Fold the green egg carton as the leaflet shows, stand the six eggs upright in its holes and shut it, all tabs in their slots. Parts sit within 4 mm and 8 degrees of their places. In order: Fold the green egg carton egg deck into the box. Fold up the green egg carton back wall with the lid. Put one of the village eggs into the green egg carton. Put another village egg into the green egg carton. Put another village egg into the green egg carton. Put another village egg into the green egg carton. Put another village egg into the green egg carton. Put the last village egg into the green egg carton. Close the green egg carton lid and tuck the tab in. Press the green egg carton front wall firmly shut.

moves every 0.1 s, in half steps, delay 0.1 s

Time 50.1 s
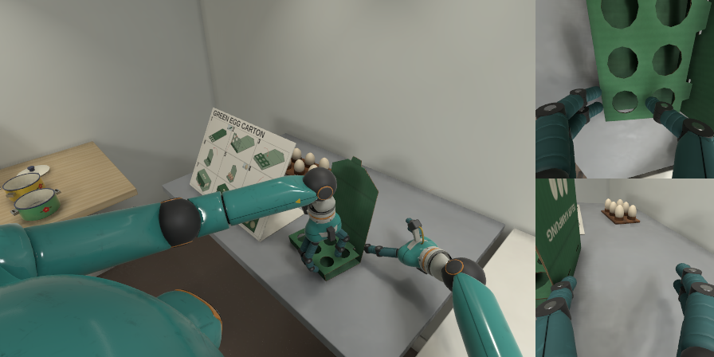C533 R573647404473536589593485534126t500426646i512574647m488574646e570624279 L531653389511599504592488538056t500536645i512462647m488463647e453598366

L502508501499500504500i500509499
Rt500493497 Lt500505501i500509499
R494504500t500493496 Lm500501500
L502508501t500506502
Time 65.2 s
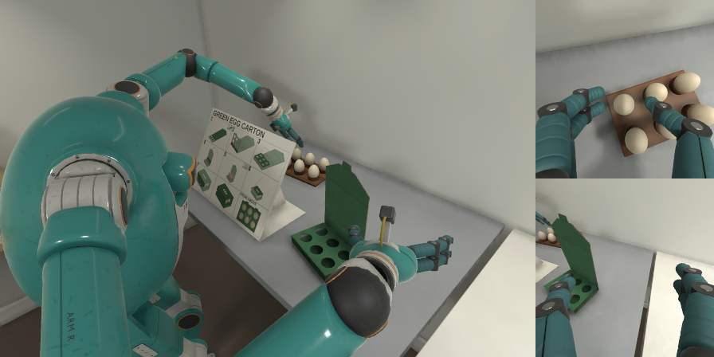C533 R552598350552536578585485450126t500425645i512574647m488574646e457597274 L523638528549584522541500409052t500535645i512466646m488466646e428561539

hold
hold
L500520500
L499540497
L499544497
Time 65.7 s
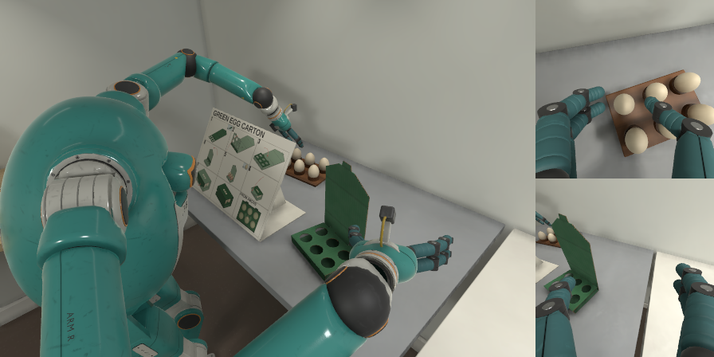C533 R552598350552536578585485450126t500425645i512574647m488574646e457597274 L523640528549584522541500409052t500535645i512466646m488466646e429562539

L500534500503500499500
L500532500
L500528500500500500500
L500516500
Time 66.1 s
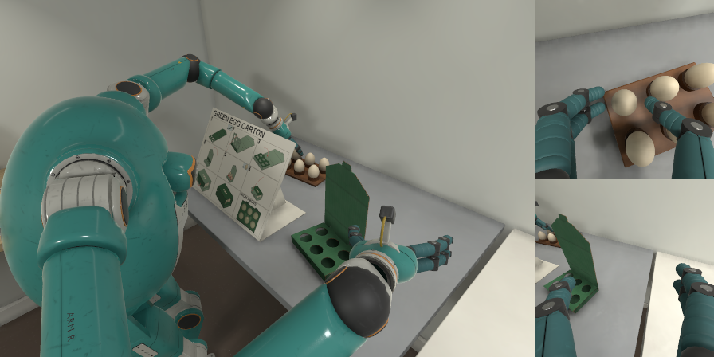C533 R552598350552536578585485450126t500425645i512574647m488574646e457597274 L523648528550584523542500409052t500535645i512466646m488466646e431566538

L500504500
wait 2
Lt500495500i500505500m500505500
hold
Li500505500m500505500
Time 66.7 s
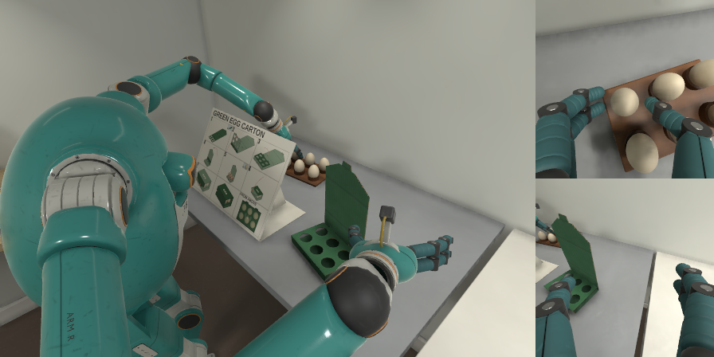C533 R552598350552536578585485450126t500425645i512574647m488574646e457597274 L522650528549584523541500409050t500534645i512467646m488467647e431567538

Lt500495500i500505500m500505500
Lt500495500i500505500m500505500
Li500505500m500505500
Lt500495500i500505500m500505500
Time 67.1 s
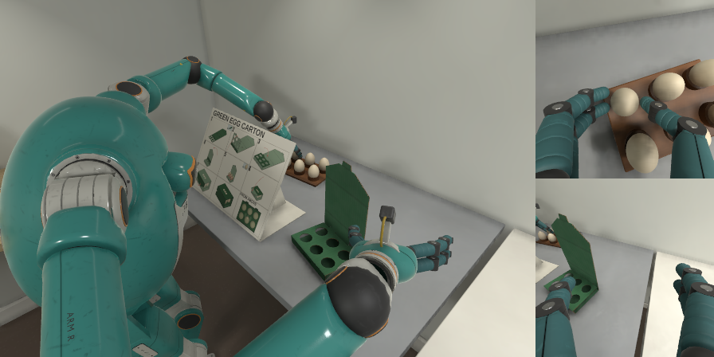C533 R552598350552536578585485450126t500425645i512574647m488574646e457597274 L522650528549584523541500409038t500528645i512473646m488473647e431567538

Lt500496500i500505500m500505500
Lt500501500i500505500m500501500
Lt500501500i500505500
Li500505500
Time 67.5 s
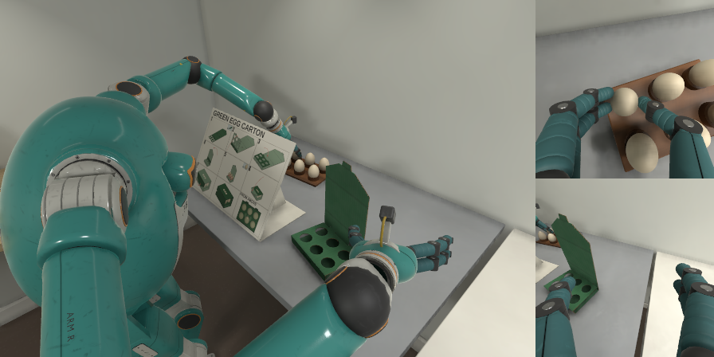C533 R552598350552536578585485450126t500425645i512574647m488574646e457597274 L522650528549584523541500409031t500525646i512478647m488476647e431567538

Lt500497500i500501500m500502500
Lt500493498i500503499m500505499
Lt500489497i500506498m500508498
L501482496t500489496i500507497m500509497
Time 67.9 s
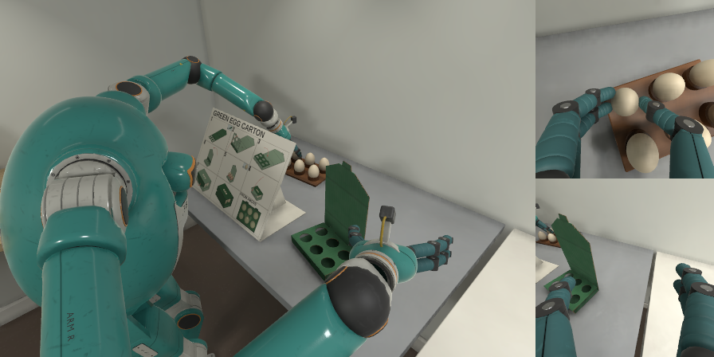C533 R552598350552536578585485450126t500425645i512574647m488574646e457597274 L522650528549584523542500409030t500525646i512480647m488476647e431567538

L501450492500502500500t500491498i500507498m500508498
L504426474500506500500t500492498e494460500
L509426448500510500500i500506498e504460495
L513432426499514502500t500491497m500508498
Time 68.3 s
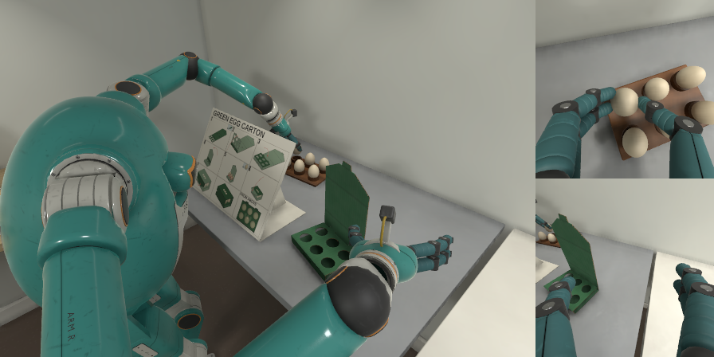C533 R552598350552536578585485450126t500425645i512574647m488574646e457597274 L523641525550584522539500408029t500524645i512481646m488477647e430562538

L516438414499516502500m500507498
L518444408500516500500
L518446408500516500500t500492498
L516448408499516502500
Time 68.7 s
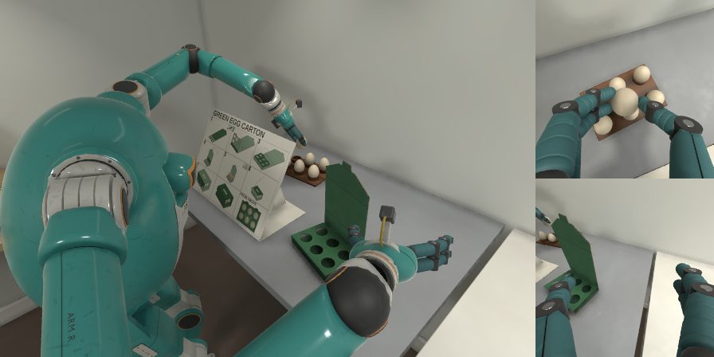C533 R552598350552536578585485450126t500425645i512574647m488574646e457597273 L526627507552584516529500404028t500524645i512481646m488477647e434557536

L517448406499514502500e542474473
L517448406499514502500
L517446406497514501500
L516448408497514501500
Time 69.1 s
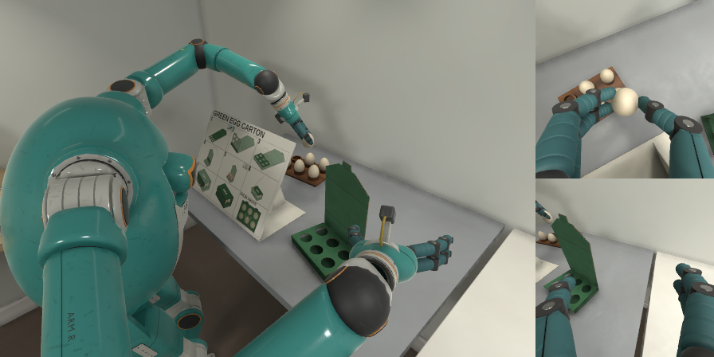C533 R552598350552536578585485450126t500425645i512574647m488574646e457597273 L529615486553585510517500402029t500525645i512481646m488477647e444552530

L514450407499514502500
L512452406501514503500
L509452403501516503500e549472446
L506456400501518503500e545470444
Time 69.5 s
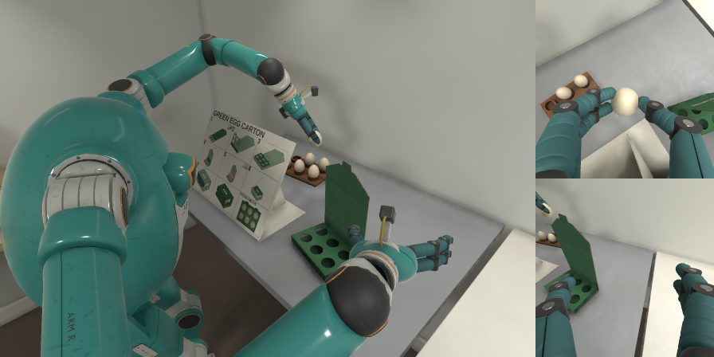C533 R552598350552536578585485450126t500425645i512574647m488574646e457597273 L532605468552585504508500400029t500525645i512481646m488477647e454548521

L503462398501518503500e544476442
L494470397503518503500e540478440
L488476397504518501500
L482490395502518501500
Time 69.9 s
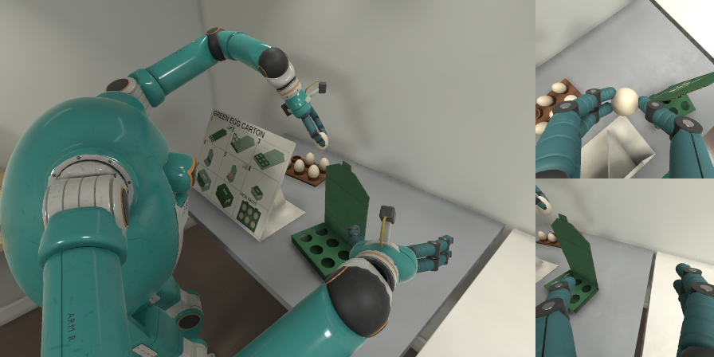C533 R552598350552536578585485450126t500425645i512574647m488574646e457597273 L533596446550586499495501400029t500525645i512481646m488477647e464542508

L477506397500516500500
L478526402499516497500
L482546407499516497500
L489562417499516497500
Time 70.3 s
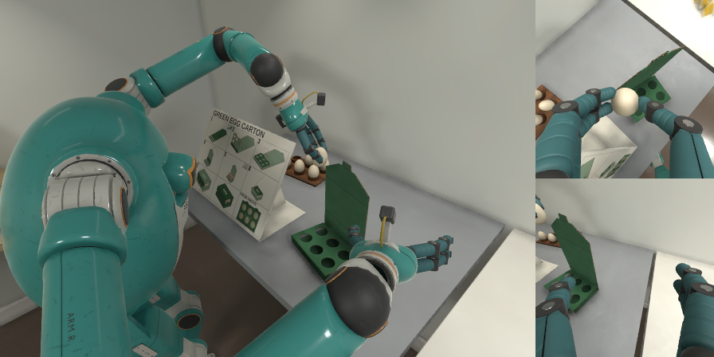C533 R552598350552536578585485450126t500425645i512574647m488574646e457597273 L528597420550586492480503402029t500525645i512481646m488477647e472542494

L499572425497516497500
L507582432497514497500
L515586439497514497500t500490497i500507498m500508498e524550454
L518588443497514497500t500489497m500509498
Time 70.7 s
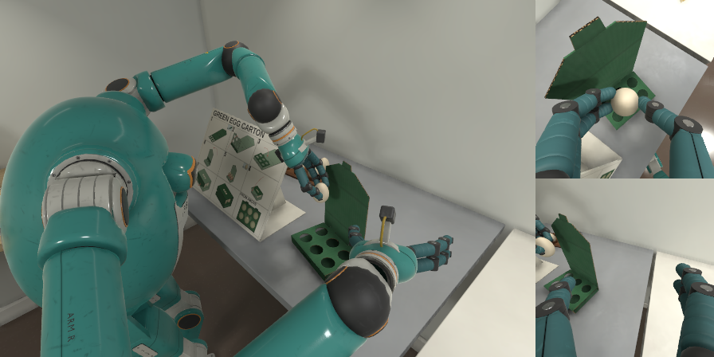C533 R552598350552536578585485450126t500425645i512574647m488574646e457597273 L527612403550585486469502405029t500525645i512481646m488477647e479551483

L520592448496514499500t500488496i500508497m500510497
L518590460496512499500
L512584475497508497500
L507560488499504497500
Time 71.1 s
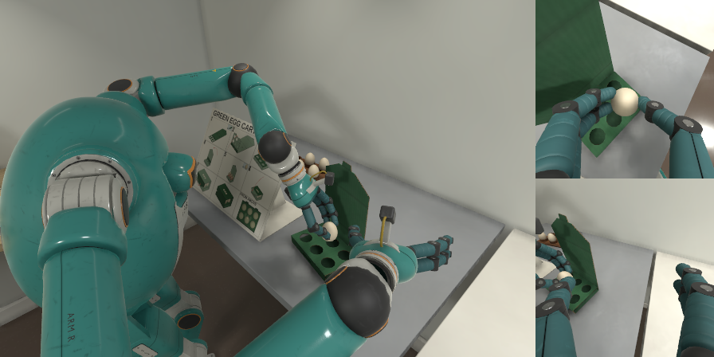C533 R552598350552536578585485450126t500425645i512574647m488574646e457597273 L530632391549584479460500408028t500524645i512481646m488477647e482564473

L501526496
L500504500t500490497i500507498m500508498
Lt500492498i500505499m500507498
hold
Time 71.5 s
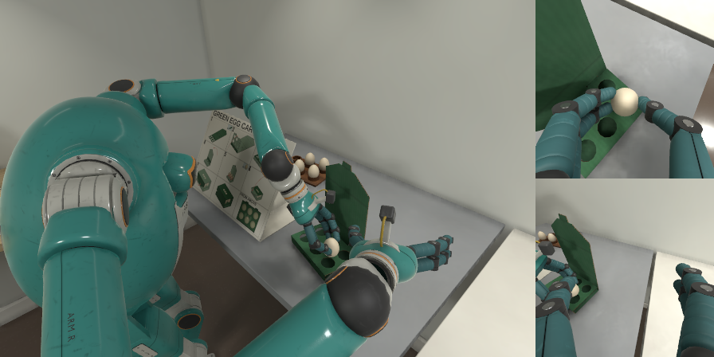C533 R552598350552536578585485450126t500425645i512574647m488574646e457597273 L531640389550584477459500409028t500524645i512481646m488477647e483569471

L498510499
L494526498i500506498
L494534498
L496530499
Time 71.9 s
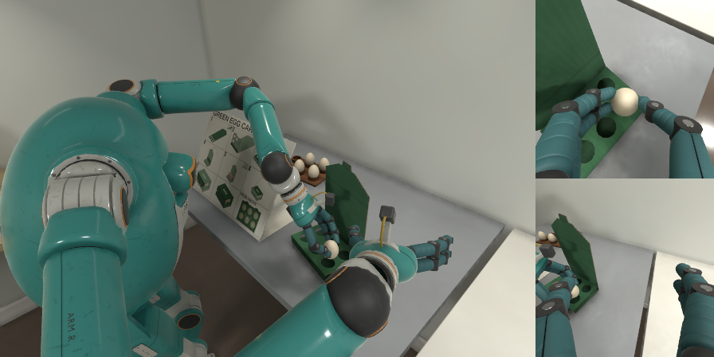C533 R552598350552536578585485450126t500425645i512574647m488574646e457597273 L530643389550584477459500409028t500525645i512481646m488477647e483571471

L498524499
L500522500
L500516500
hold
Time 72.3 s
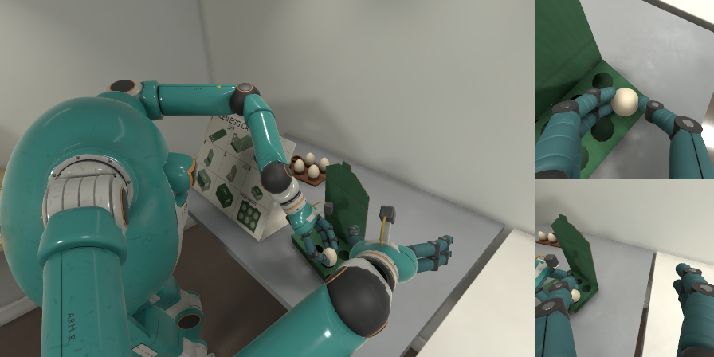C533 R552598350552536578585485450126t500425645i512574647m488574646e457597273 L530649389550584477459500409028t500525645i512481646m488477647e483575470

hold
Lt500493498i500504499m500505499
Lt500498500i500501500m500502500
Lt500501500i500499500m500499500
Lt500502500i500498500m500498500
L500502500t500503500i500497500m500497500
Lt500503500i500496500m500496500
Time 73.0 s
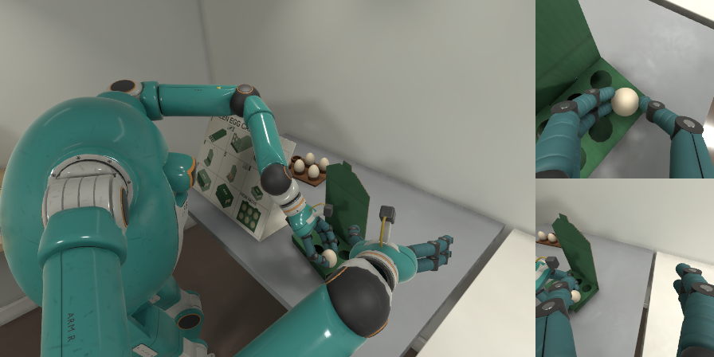C533 R552598350552536578585485450126t500425645i512574647m488574646e457597273 L530649389550584477459500409032t500527646i512479647m488476647e483575470

Lt500503500m500497500
Lt500501500i500495500
L499494502
L497464503
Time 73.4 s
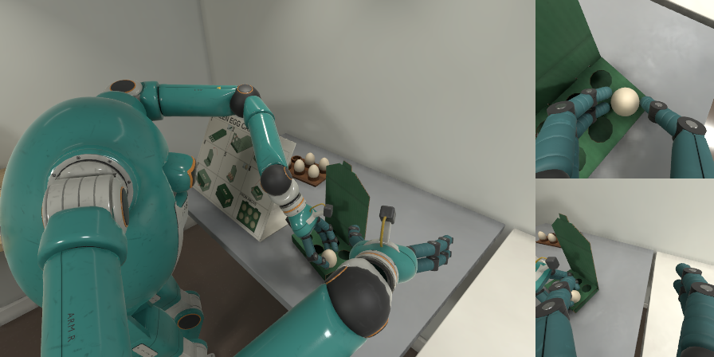C533 R552598350552536578585485450126t500425645i512574647m488574646e457597273 L530650389550584477459500409039t500529646i512475647m488472647e483576470

L493432508500498500500
L487412518502494501500e497434520
L482404530502490501500
L481402540504486501500
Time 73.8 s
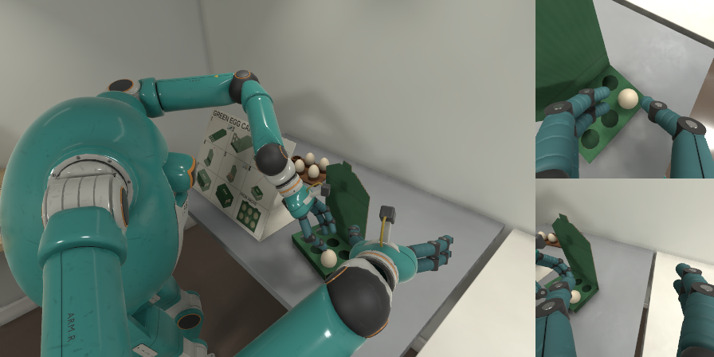C533 R552598350552536578585485450126t500425645i512574647m488574646e457597273 L529637391550584479461500408040t500529646i512473647m488472647e482567474

L481406549504484501500
L486406553504484501500
L491410557504484501500
L499414564506484502500
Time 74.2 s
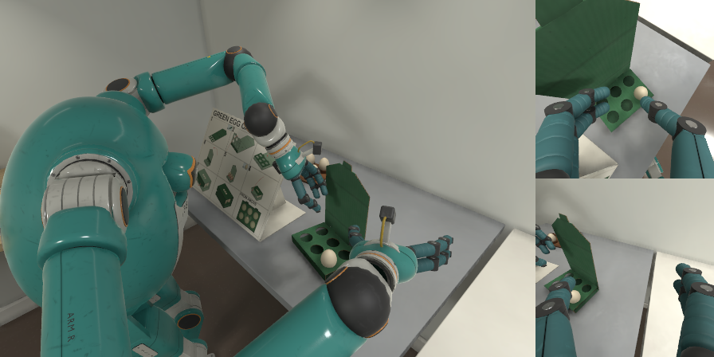C533 R552598350552536578585485450126t500425645i512574647m488574646e457597274 L525613403552584488472503404040t500529646i512473647m488472647e479552482

L509422572505484504500
L521438581503486503500
L532456589503488503500
L534476596500488504500e470490555
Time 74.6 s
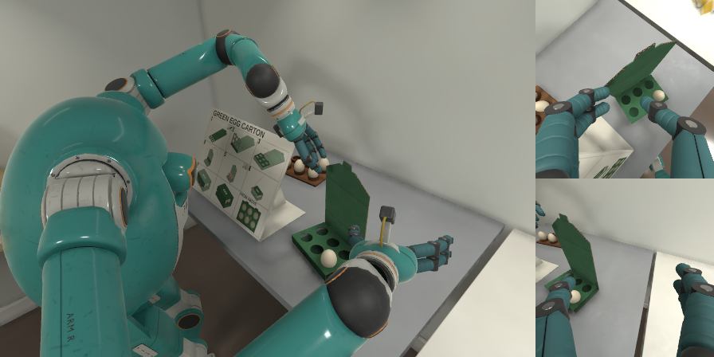C533 R552598350552536578585485450126t500425645i512574647m488574646e457597274 L528598420551586496483505402040t500529646i512473647m488472647e473543491

L530496601497486503500e468500561
L520512604496484500500
L511522605496482499500
L507528605497482497500
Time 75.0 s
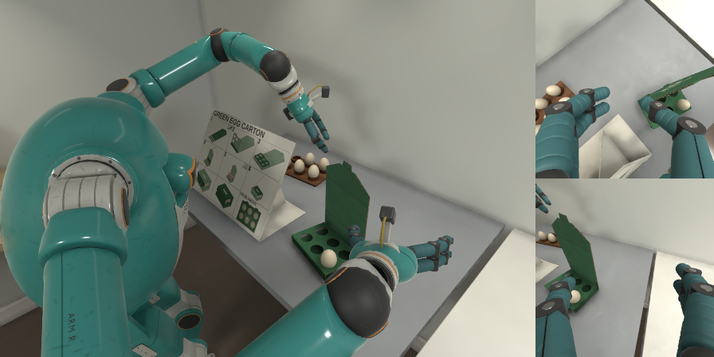C533 R552598350552536578585485450126t500425645i512574647m488574646e457597273 L533597440550587499492503400040t500529646i512473647m488472647e466543505

L503536604497482497500
L500540601497482497500
L501542599499482497500
L501544599499484497500e458518542
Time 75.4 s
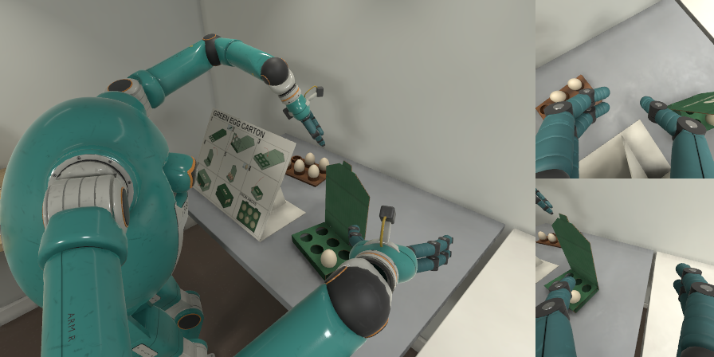C533 R552598350552536578585485450126t500425645i512574647m488574646e457597273 L535605465552585505508500400040t500529646i512473647m488472647e457548518

L499546598501484498500
L499546598501482498500
L499550598501482498500
L498548595501480498500
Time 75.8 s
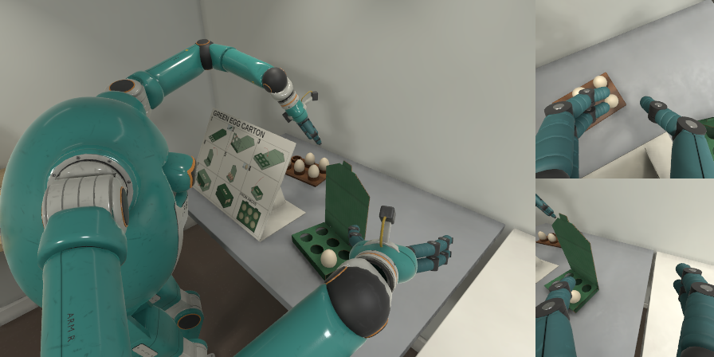C533 R552598350552536578585485450126t500425645i512574647m488574646e457597273 L535614485552585510519500402040t500529646i512473647m488472647e448553527

L498550595501480498500
L498552594501480498500
L496556588500480500500e482518513
L497560565500484500500
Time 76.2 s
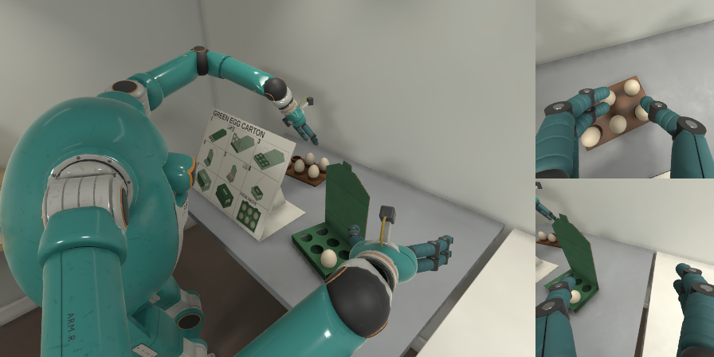C533 R552598350552536578585485450126t500425645i512574647m488574646e457597273 L534627508551584519536500407040t500529646i512473647m488472647e442559532

L500562540501490498500
L500542517
hold
hold
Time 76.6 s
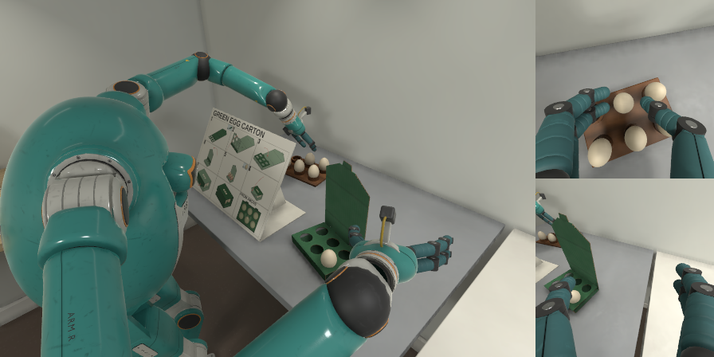C533 R552598350552536578585485450126t500425645i512574647m488574646e457597273 L534638516550584522541500409040t500529646i512473647m488472647e441563533

L498500499
hold
hold
L502522501t500506500i500493500m500494500
L501542503
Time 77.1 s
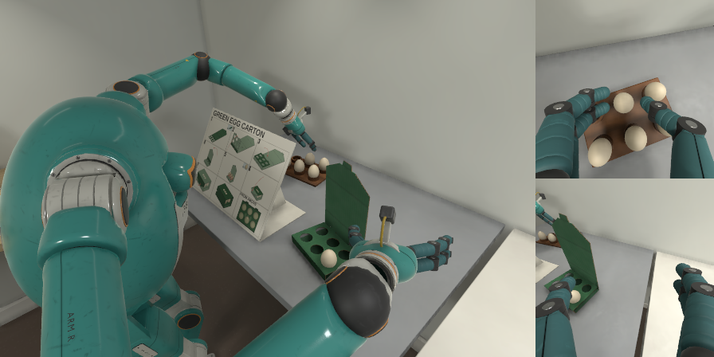C533 R552598350552536578585485450126t500425645i512574647m488574646e457597273 L534638516550584522541500409040t500529646i512473647m488472647e441563533

L500546500
L500536500
L502532501
L500530500
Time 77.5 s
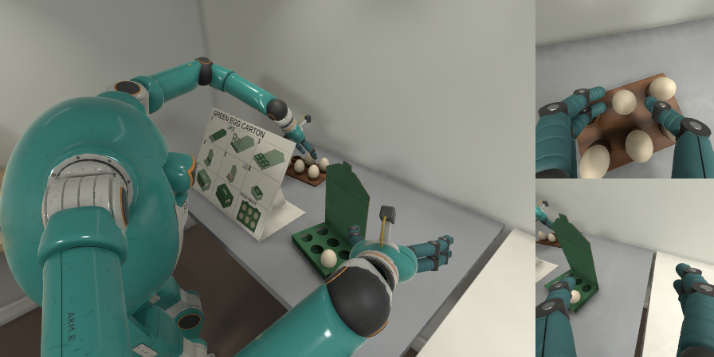C533 R552598350552536578585485450126t500425645i512574647m488574646e457597273 L534646516550584522542500409051t500535646i512466647m488467647e443568533

L500518500
hold
hold
hold
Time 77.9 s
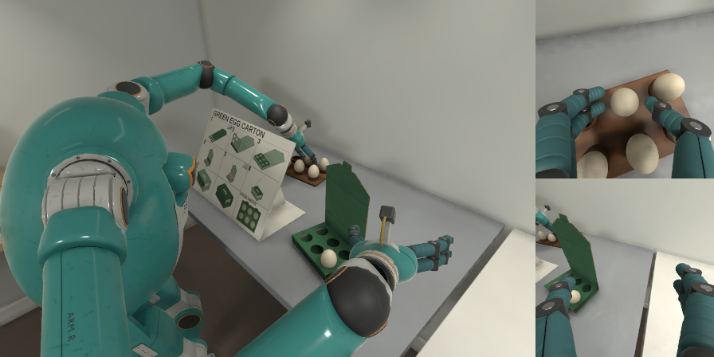C533 R552598350552536578585485450126t500425645i512574647m488574646e457597273 L534650516550584522541500409051t500535646i512466647m488467647e443570532

Lt500495500i500505500m500506500
hold
Lt500495500i500505500
Lt500494500i500505500m500506500
Lt500494500i500505500m500506500
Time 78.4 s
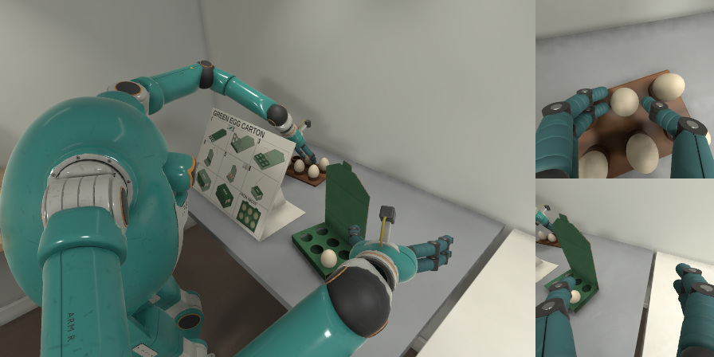C533 R552598350552536578585485450126t500425645i512574647m488574646e457597273 L534650516550584522541500409042t500530646i512471647m488472647e443570532

Lt500494500i500505500m500506500
Lt500494500i500505500m500506500
Lt500500499i500505500m500501500
Lt500500499i500505500m500501499
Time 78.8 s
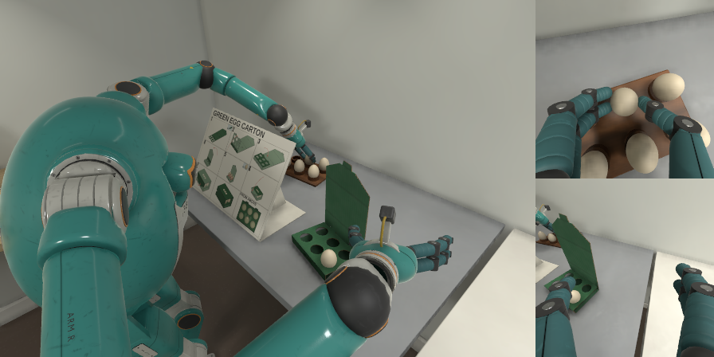C533 R552598350552536578585485450126t500425645i512574647m488574646e457597273 L534650516550584522541500409032t500525646i512477647m488476648e443570532

Li500505500
Lt500496500i500501500m500504499
Lt500491498i500503498m500507498
Lt500489497i500505498m500509498
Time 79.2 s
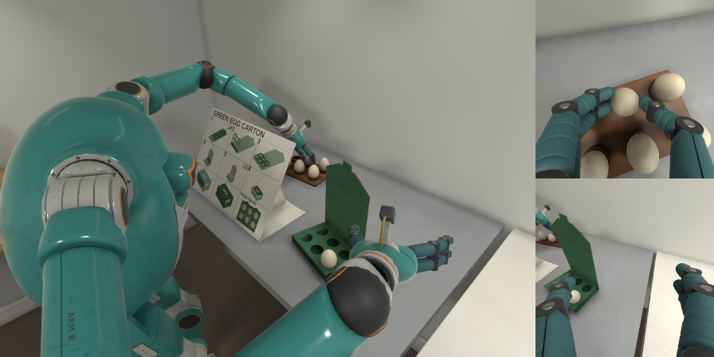C533 R552598350552536578585485450126t500425645i512574647m488574646e457597273 L534650516550584522542500409031t500526646i512479647m488476647e443570532

Li500506498
L499482497
L500452494i500506498m500509498
L502428479500502500500e498458499
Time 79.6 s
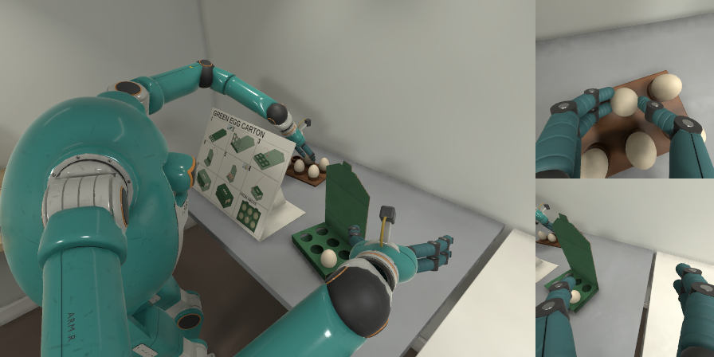C533 R552598350552536578585485450126t500425645i512574647m488574646e457597273 L534648516550584522542500409029t500524645i512479646m488477647e443570533

L503422452499506502500i500507498
L504426433499508502500t500490497m500510497
L505434420499508502500
L505440414499508502500
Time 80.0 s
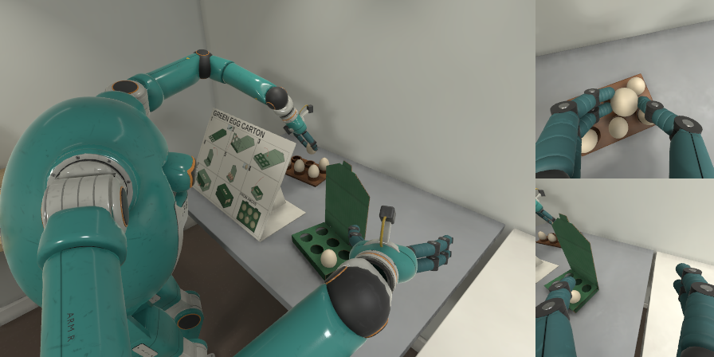C533 R552598350552536578585485450126t500425645i512574647m488574646e457597273 L535631505550584520537500407029t500524645i512479646m488477647e444561532

L505442414499508502500
L505444414499508502500t500489497i500507498
L504444412499508502500e537468465
L505444410499508502500m500510497
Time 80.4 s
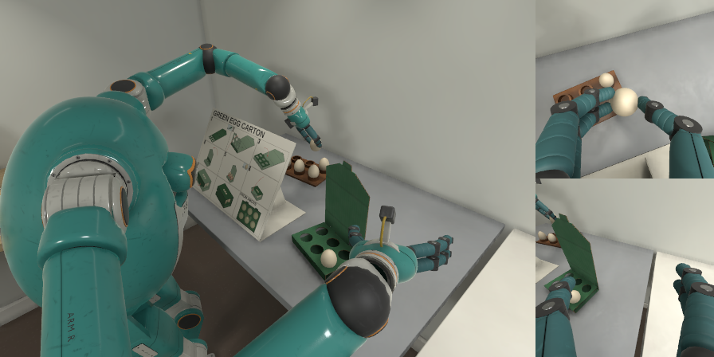C533 R552598350552536578585485450126t500425645i512574647m488574646e457597273 L536618486550585516531500405029t500524645i512479646m488477647e450556526

L504446412499508502500i500508498m500511497
L502448411499508504500t500488496
L502448411499506504500
L501450408501506503500
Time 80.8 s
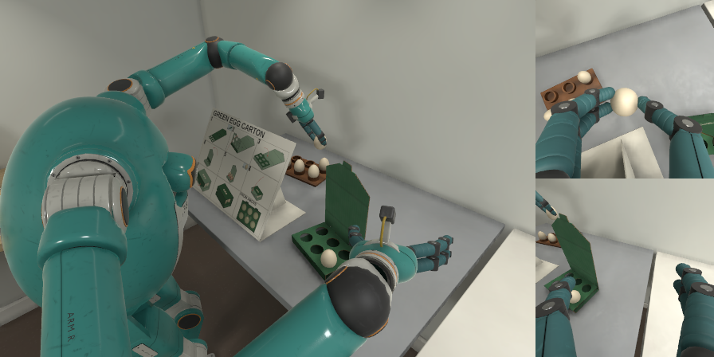C533 R552598350552536578585485450126t500425645i512574647m488574646e457597273 L536606466549586513526500403029t500524645i512480646m488477647e459550517

L498452405502508501500
L493456405502508501500e535468436
L491462405504508501500e533468431
L486472403504506501500e531476430
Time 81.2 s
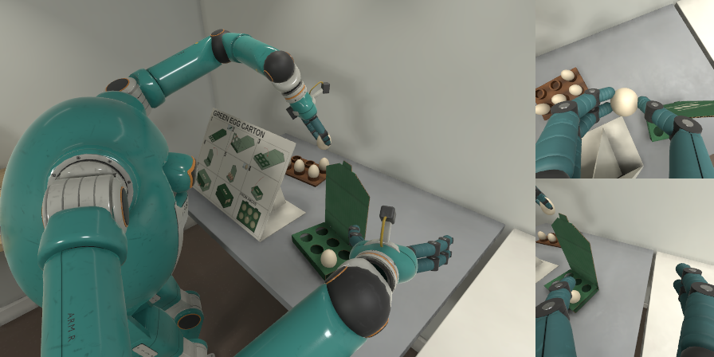C533 R552598350552536578585485450126t500425645i512574647m488574646e457597273 L535596445549586512520502402029t500524645i512479646m488477647e467544504

L476480401502506501500e526480431
L469498402500504500500
L465516407499504497500
L471540414
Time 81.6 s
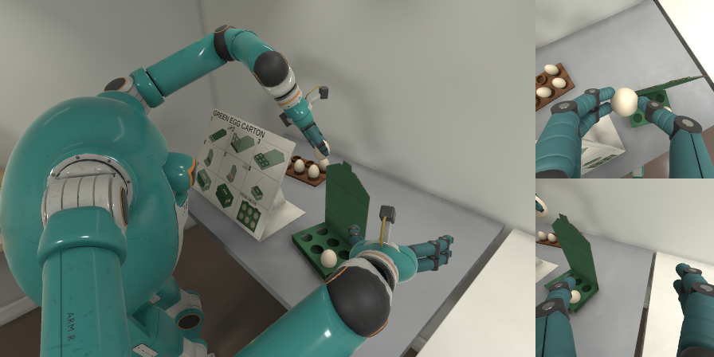C533 R552598350552536578585485450126t500425645i512574647m488574646e457597273 L529594424549586511517503401029t500524645i512479646m488477647e473539489

L487558422497502497500
L505572431497504497500
L520580441497506497500
L533582448497506497500
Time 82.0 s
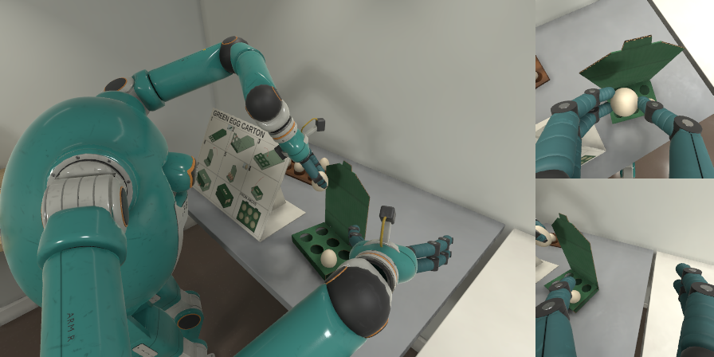C533 R552598350552536578585485450126t500425645i512574647m488574646e457597273 L527605409551585509515502401029t500524645i512479646m488477647e479545475

L539584453499504497500
L542584458499504497500
L544584463500506496500
L539582472
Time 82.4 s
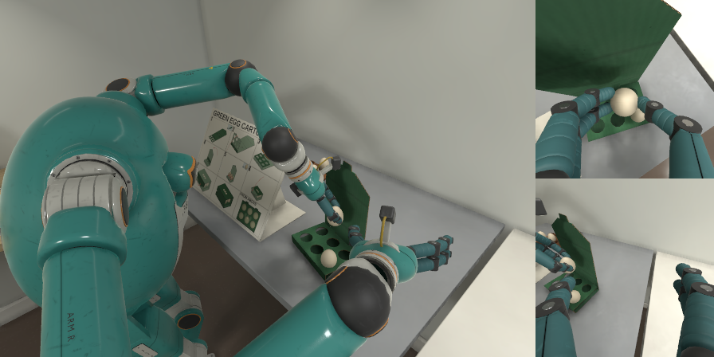C533 R552598350552536578585485450126t500425645i512574647m488574646e457597273 L535624398553585507512500401029t500524645i512479646m488477647e482557464

L526578482499504497500
L512556492
L505526498
L502504501
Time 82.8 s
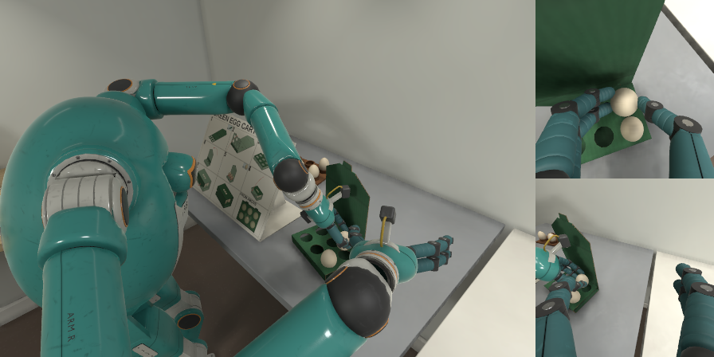C533 R552598350552536578585485450126t500425645i512574647m488574646e457597273 L540640393554584505509500400029t500524645i512479646m488477647e483569457

hold
hold
L505516504
L510530508
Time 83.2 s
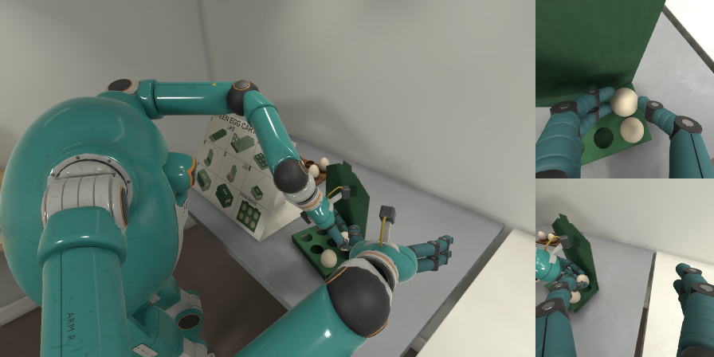C533 R552598350552536578585485450126t500425645i512574647m488574646e457597273 L541641393554584505509500400029t500524645i512479646m488477647e483569457

L508530507
L503522503
L500522500
L501520498
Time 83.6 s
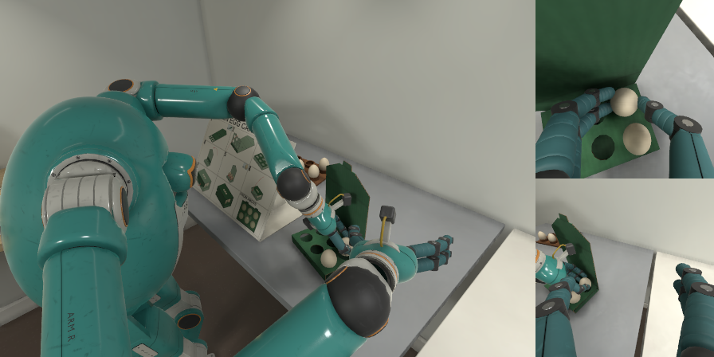C533 R552598350552536578585485450126t500425645i512574647m488574646e457597273 L542647394554584505509500400029t500524645i512479646m488477647e483573457

L500512500
hold
hold
hold
Lt500494499i500504499m500506499
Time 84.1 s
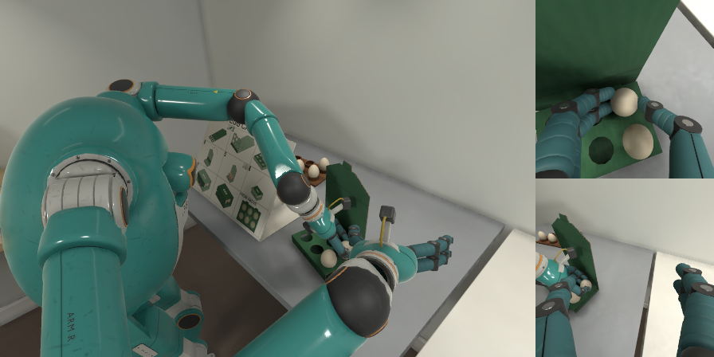C533 R552598350552536578585485450126t500425645i512574647m488574646e457597273 L542649394554584505509500400029t500524645i512479646m488477647e483575456

Lt500501500i500501500m500501500
Lt500502500i500499500m500499500
Lt500502500i500497500m500497500
Lt500503500i500496500m500496500
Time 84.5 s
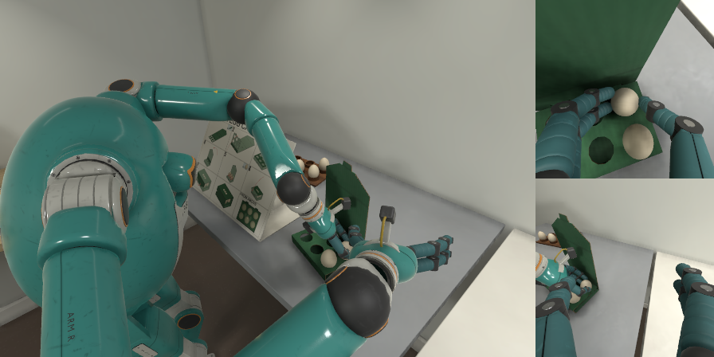C533 R552598350552536578585485450126t500425645i512574647m488574646e457597273 L542649394554584505509500400032t500526646i512479647m488476647e483575456

Li500496500
Li500496500
Lt500500499
L498482499m500500499
